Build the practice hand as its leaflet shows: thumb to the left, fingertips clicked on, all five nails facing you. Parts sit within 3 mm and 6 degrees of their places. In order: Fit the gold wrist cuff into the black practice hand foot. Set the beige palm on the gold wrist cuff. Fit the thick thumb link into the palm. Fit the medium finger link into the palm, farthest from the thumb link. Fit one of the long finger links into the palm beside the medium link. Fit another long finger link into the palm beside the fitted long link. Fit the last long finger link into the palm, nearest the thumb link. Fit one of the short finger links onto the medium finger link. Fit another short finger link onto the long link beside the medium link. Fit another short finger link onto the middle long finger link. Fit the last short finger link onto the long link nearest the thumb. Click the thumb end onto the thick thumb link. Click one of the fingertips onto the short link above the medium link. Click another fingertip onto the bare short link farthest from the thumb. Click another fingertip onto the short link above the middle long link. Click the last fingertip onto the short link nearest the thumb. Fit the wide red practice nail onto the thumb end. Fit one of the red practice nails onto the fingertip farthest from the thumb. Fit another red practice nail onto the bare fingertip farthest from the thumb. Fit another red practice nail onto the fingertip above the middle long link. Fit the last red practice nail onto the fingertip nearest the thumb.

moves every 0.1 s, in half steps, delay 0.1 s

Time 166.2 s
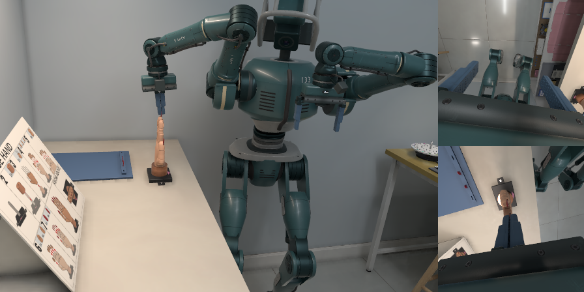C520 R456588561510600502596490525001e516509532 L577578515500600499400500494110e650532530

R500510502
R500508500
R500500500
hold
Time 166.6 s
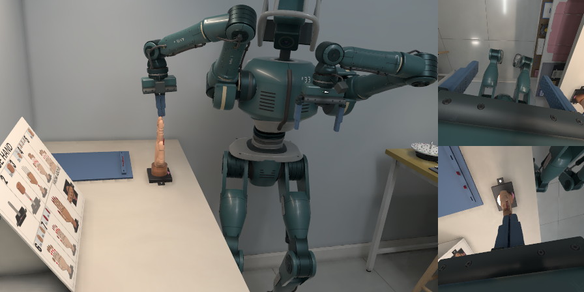C520 R456590561510600501596490525001e516510532 L577578515500600499400500494110e650532530

hold
hold
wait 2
R500500500500500500511
hold
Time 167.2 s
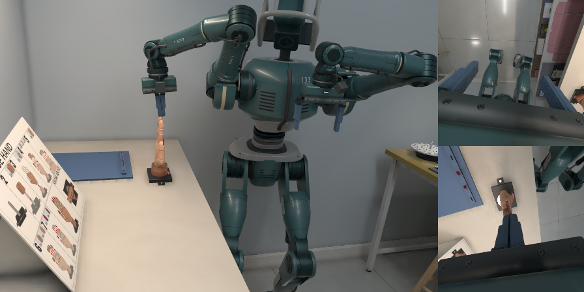C520 R456590561510600502596490525001e516510532 L577578515500600499400500494110e650532530

hold
hold
R500498500502500500504
R496484501
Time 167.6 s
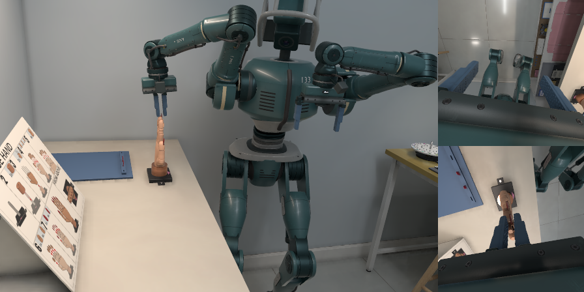C520 R456590561510600502596490525016e516510532 L577578515500600499400500494110e650532530

R489464504
R467468515
R441486525498500500500
R424528533496498501500e399480515
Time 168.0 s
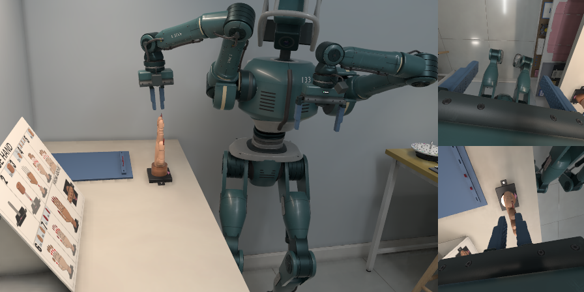C520 R451584564509600502596490525016e514508532 L577578515500600499400500494110e650532530

R418566536493498503500e377484521
R424596535493498505500e368496526
R430610532491498507500
R437616529489498506500
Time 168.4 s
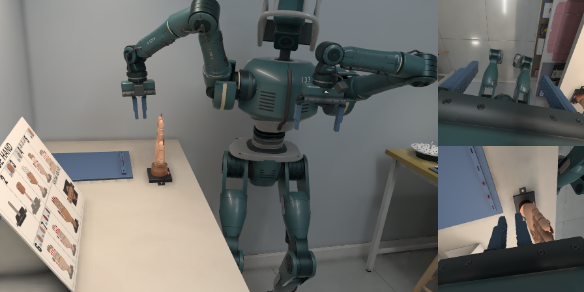C520 R435599571508600498596493527016e489506537 L577578515500600499400500494110e650532530

R437614527491498507500
R441610525491498507500
R448602524491498505500
R463580517493498503500
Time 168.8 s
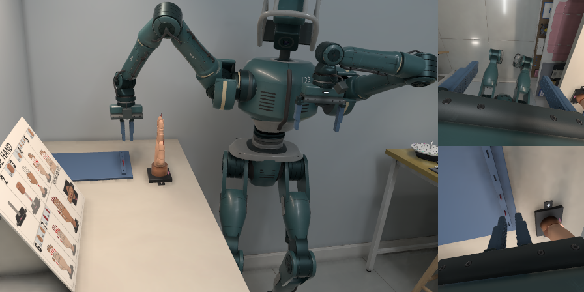C520 R422623577505599490596498529016e462512547 L577578515500600499400500494110e650532530

R481554507
R494528501499500504500
hold
R500502502
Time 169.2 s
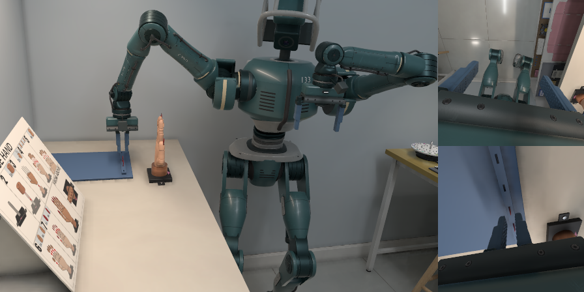C520 R419633578503599488596500529016e450518554 L577578515500600499400500494110e650532530

hold
hold
R500510498e495500509
R500522498
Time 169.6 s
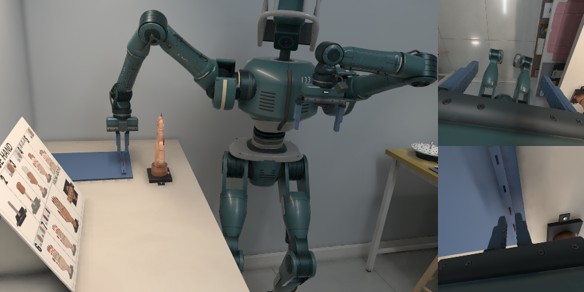C520 R418633579503599488596501529016e450518554 L577578515500600499400500494110e650532530

R500528500
R500526502
R500516500
R500506498
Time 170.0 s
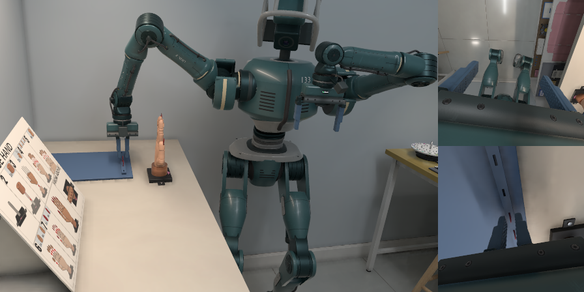C520 R419639579503599488596500529016e447520557 L577578515500600499400500494110e650532530

hold
hold
R500500502500500500484
hold
R500500500
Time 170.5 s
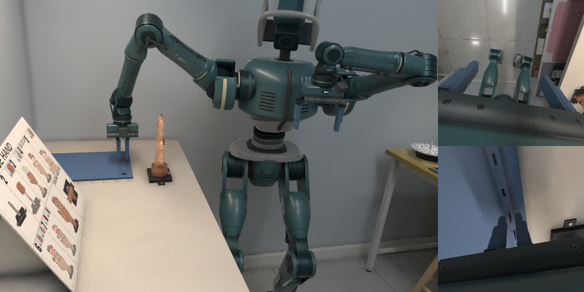C520 R419639578503599488596500529016e446521557 L577578515500600499400500494110e650532530

hold
hold
hold
hold
hold
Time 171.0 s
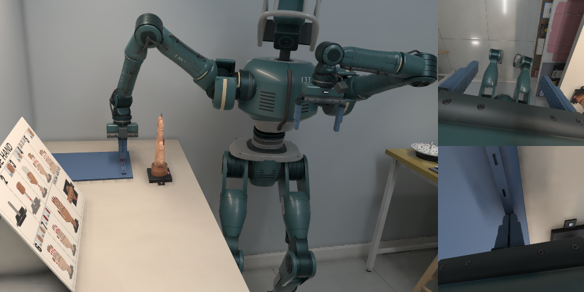C520 R419639578503599488596501529001e446521557 L577578515500600499400500494110e650532530

R502474500
R507444497
R524414486500500498500
R544396475501502494500
